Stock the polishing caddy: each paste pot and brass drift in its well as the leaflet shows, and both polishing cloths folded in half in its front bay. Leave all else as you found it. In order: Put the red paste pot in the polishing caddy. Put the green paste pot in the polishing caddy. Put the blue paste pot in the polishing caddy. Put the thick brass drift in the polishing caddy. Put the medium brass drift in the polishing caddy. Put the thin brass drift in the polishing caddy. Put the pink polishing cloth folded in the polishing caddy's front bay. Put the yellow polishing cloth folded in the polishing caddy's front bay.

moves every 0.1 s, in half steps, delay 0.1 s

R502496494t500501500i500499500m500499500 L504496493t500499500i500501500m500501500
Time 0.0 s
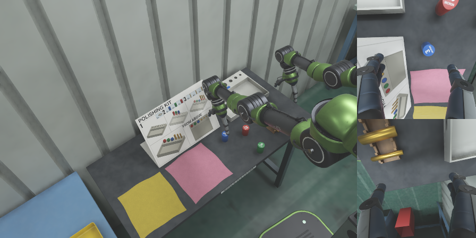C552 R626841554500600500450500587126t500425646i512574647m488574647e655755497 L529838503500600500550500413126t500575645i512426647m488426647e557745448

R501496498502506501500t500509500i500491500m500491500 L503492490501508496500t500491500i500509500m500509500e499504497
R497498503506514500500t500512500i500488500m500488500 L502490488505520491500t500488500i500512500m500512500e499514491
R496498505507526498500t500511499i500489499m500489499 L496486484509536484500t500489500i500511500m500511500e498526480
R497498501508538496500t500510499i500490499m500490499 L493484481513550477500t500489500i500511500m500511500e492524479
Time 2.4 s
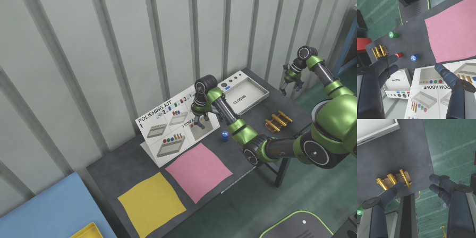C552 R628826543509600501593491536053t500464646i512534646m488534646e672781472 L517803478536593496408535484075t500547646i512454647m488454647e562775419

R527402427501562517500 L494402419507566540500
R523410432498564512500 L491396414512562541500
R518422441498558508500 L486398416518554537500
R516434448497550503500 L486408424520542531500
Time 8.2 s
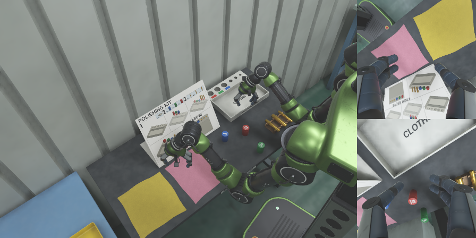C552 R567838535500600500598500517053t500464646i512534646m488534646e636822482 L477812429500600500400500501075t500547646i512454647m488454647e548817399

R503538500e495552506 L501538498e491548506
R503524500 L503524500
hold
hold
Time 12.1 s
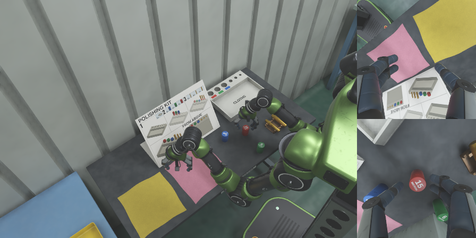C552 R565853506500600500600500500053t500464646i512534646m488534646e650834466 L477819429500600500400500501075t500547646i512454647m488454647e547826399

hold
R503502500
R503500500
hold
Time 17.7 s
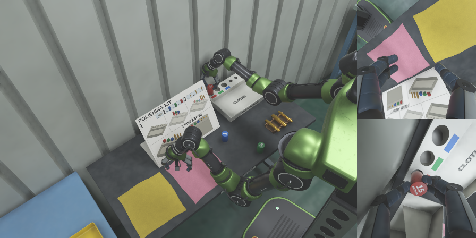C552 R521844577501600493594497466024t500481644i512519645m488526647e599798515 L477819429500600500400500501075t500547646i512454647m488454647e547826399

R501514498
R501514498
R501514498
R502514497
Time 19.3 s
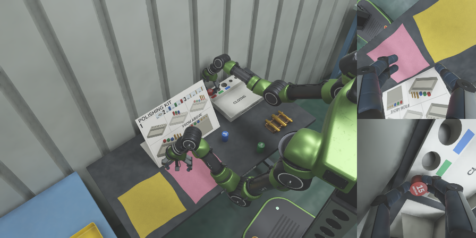C552 R521854577501600493594497466024t500481644i512519645m488526647e600799515 L477819429500600500400500501075t500547646i512454647m488454647e547826399

hold
R501498498
hold
hold
hold
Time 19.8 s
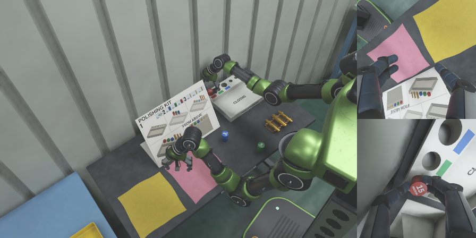C552 R521854577501600493594497466024t500480645i512519645m488525646e600799515 L477819429500600500400500501075t500547646i512454647m488454647e547826399

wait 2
R501498498
hold
Rt500517494i500493498m500478492
Rt500508498i500497499m500489497
Rt500499500i500501500m500500501
Rt500498500i500502500m500502500
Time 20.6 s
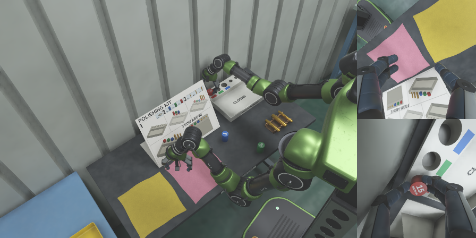C552 R521853577501600493594497466025t500480645i512519645m488526647e600799515 L477819429500600500400500501075t500547646i512454647m488454647e547826399

Rt500497500i500503500m500502500
Rt500497500i500503500m500503499
Rt500490500i500510500m500508499
Rt500488500i500512501m500510500
Rm500505500
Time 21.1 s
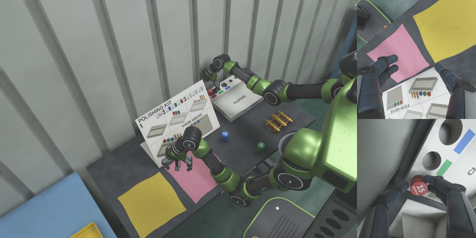C552 R521854577501600493594497466036t500474645i512524645m488531646e600799515 L477819429500600500400500501075t500547646i512454647m488454647e547826399

Rm500500501
Rm500498500
hold
Ri500501500
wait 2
R504486498
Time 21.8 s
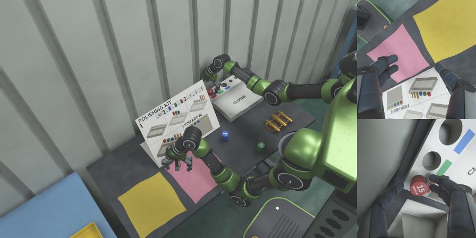C552 R521854577501600493594497466052t500465645i512534646m488535647e600799515 L477819429500600500400500501075t500547646i512454647m488454647e547826399

R504466498
R511438486502492501500
R521412468504480501500
R539408442504468501500
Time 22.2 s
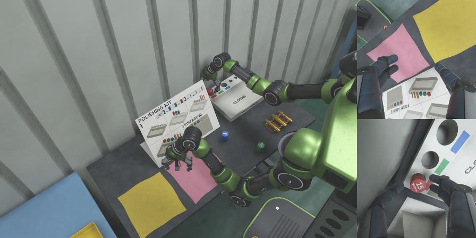C552 R521850577501600493594497467052t500465645i512534646m488535647e600799515 L477819429500600500400500501075t500547646i512454647m488454647e547826399

R555418414504464501500
R569438392502462501500
R576454379500464500500
R580466373497466500500
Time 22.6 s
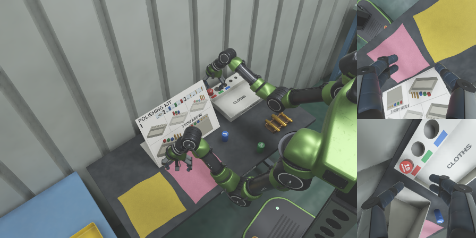C552 R526838569501600496598498480052t500465645i512534646m488535647e605808509 L477819429500600500400500501075t500547646i512454647m488454647e547826399

R582476371496468499500
R581482368496470499500
R581486368494470498500
R581488368496472499500
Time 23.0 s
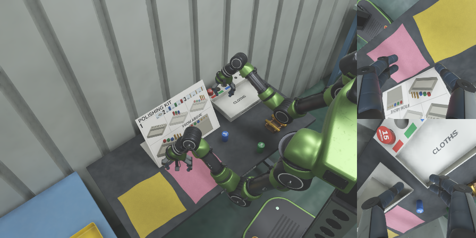C552 R538833550501600496600499498052t500465645i512534646m488535647e613818499 L477819429500600500400500501075t500547646i512454647m488454647e547826399

R581490368496472499500
R580494367494472501500
R580496367494472501500
R580498367494472501500
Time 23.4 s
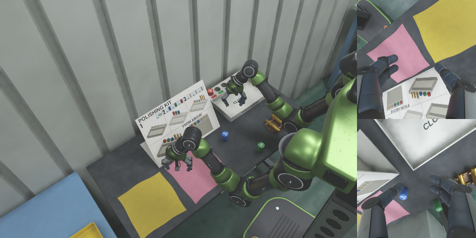C552 R550831530501600495599500513052t500465645i512534646m488535647e623826489 L477819429500600500400500501075t500547646i512454647m488454647e547826399

R580498367494472501500
R580502367494470501500
R581504366496468502500
R580510367499466502500
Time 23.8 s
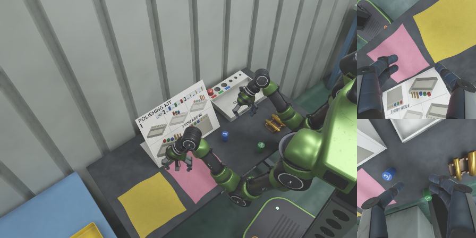C552 R564830507501600493596501529052t500465645i512534646m488535647e633831478 L477819429500600500400500501075t500547646i512454647m488454647e547826399

R580518367500462503500
R572534377506456502500
R564554391510450503500
R547568420510456503500
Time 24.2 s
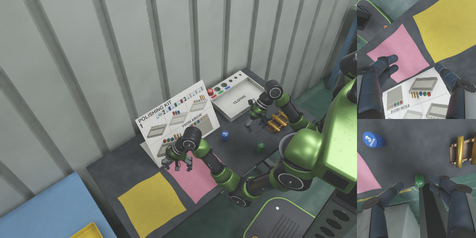C552 R575833487501600494588502547052t500465645i512534646m488535647e647834467 L477819429500600500400500501075t500547646i512454647m488454647e547826399

R530574453509470502500
R516562479
hold
hold
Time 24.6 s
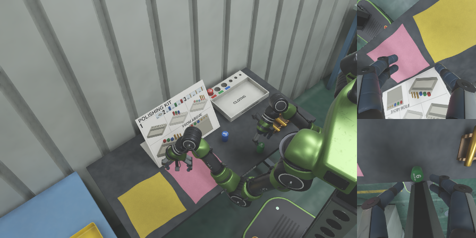C552 R581843477501600500577500563052t500465645i512534646m488535647e661834460 L477819429500600500400500501075t500547646i512454647m488454647e547826399

R502506497
hold
hold
R503502500
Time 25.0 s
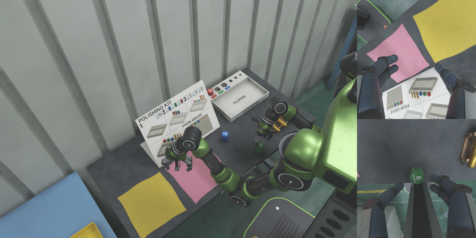C552 R581846477501600500577500564052t500465645i512534646m488535647e663834460 L477819429500600500400500501075t500547646i512454647m488454647e547826399

R502514501
R502528501
R502540501500498503500
R503544500
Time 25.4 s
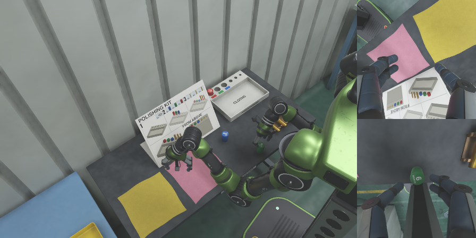C552 R581847477501600500577500564052t500465645i512534646m488535647e664834459 L477819429500600500400500501075t500547646i512454647m488454647e547826399

R501544498
R503540500500500500500
R503528500
hold
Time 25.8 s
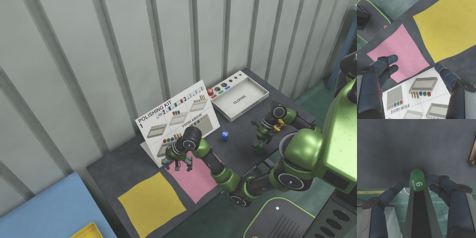C552 R581854477500600500576500565052t500465645i512534646m488535647e668833458 L477819429500600500400500501075t500547646i512454647m488454647e547826399

hold
hold
R501500498
hold
Rt500504500i500496500m500496500
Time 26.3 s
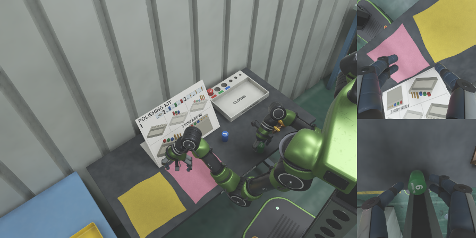C552 R581856477500600500577500564052t500465645i512534646m488535647e668833457 L477819429500600500400500501075t500547646i512454647m488454647e547826399

Ri500495500m500495500
Rt500504500m500495500
Rt500504500i500495500m500495500
Rt500504500i500495500m500495500
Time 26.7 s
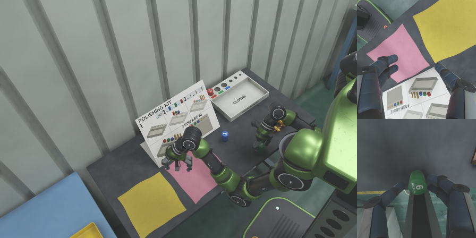C552 R581856477500600500577500564045t500468645i512530646m488530647e668833457 L477819429500600500400500501075t500547646i512454647m488454647e547826399

Rt500504500i500495500m500495500
Rt500504500i500496500m500495500
Rt500504500i500496500m500495500
Rt500504500i500496500m500495500
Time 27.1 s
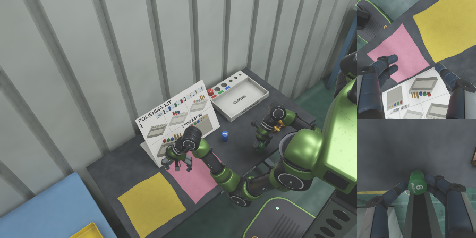C552 R581856477500600500577500564033t500474645i512524646m488524647e668833457 L477819429500600500400500501075t500547646i512454647m488454647e547826399

Rt500504500i500496500m500498500
Rt500503499i500498499m500497499
Rt500511496i500492497m500491497
Rt500518493i500486495m500484495
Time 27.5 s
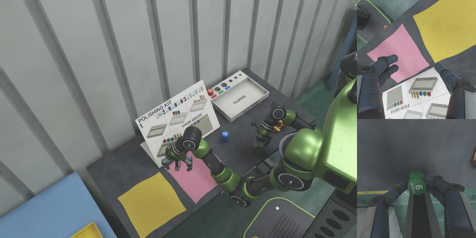C552 R581856477500600500577500564029t500476645i512523646m488522647e668833457 L477819429500600500400500501075t500547646i512454647m488454647e547826399

Rt500520492i500484495m500483494
Rt500519493i500484495m500483494
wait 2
R503474500m500483494
R500452500503498500500
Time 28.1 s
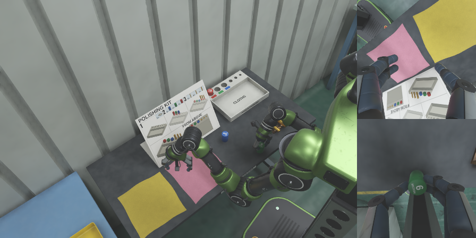C552 R581856477500600500577500564027t500478644i512522646m488522646e668833457 L477819429500600500400500501075t500547646i512454647m488454647e547826399

R499436502517490500500
R498436503533480500500
R494444508547468500500
R491452516553460502500
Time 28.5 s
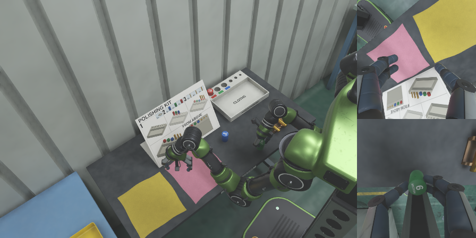C552 R581849477500600507574496567027t500478644i512522646m488522646e665833459 L477819429500600500400500501075t500547646i512454647m488454647e547826399

R486458525556456502500
R483464532556452502500
R482468541556448502500
R478472549553446502500
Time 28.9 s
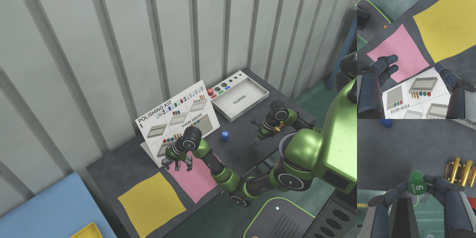C552 R579842481494594534558475578027t500478644i512522646m488522646e662834462 L477819429500600500400500501075t500547646i512454647m488454647e547826399

R476474555552444501500
R476478559550442500500
R473478562548442499500
R472480567548440496500
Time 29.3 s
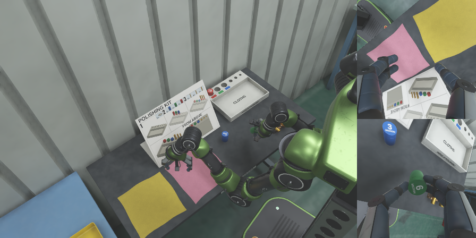C552 R575838490480581555534453581027t500478644i512522646m488522646e662834463 L477819429500600500400500501075t500547646i512454647m488454647e547826399

R472482571546440495500
R471484576545438494500
R471484578544438491500
R470484580543438490500
